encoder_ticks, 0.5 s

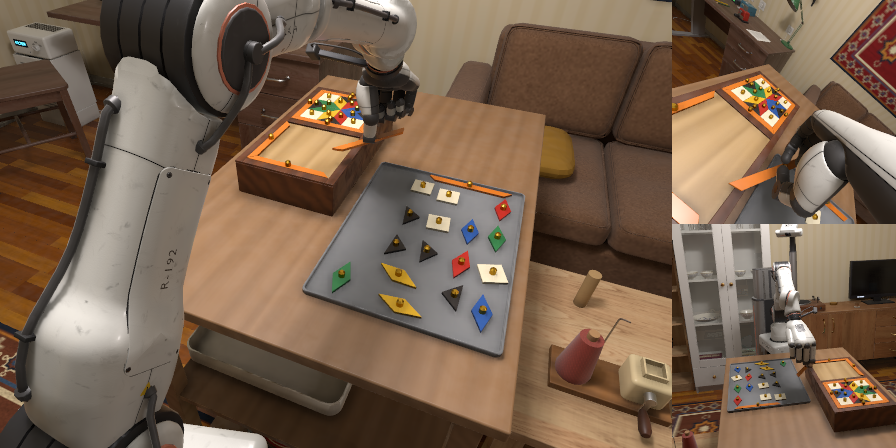R joints 19 28 79 1 43 -31, 765 -198 121, -1 0 -100, 99 -13 -1, 0, tips 24 52 155, 26 79 157, 9 62 101, -14 58 89, -30 56 81. Torso joints 342. Base. Camera -87 -218 578, 77 8 -63, 13 -99 3
2269,2369,2950,2057,2538,1699,0,24,52,155,26,79,157,9,62,101,-14,58,89,-30,56,81,342,0,0,2048

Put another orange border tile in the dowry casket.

2160,2399,2893,1719,2585,2212,0,24,55,154,26,78,156,9,62,100,-14,58,89,-30,56,81,342,0,0,2048
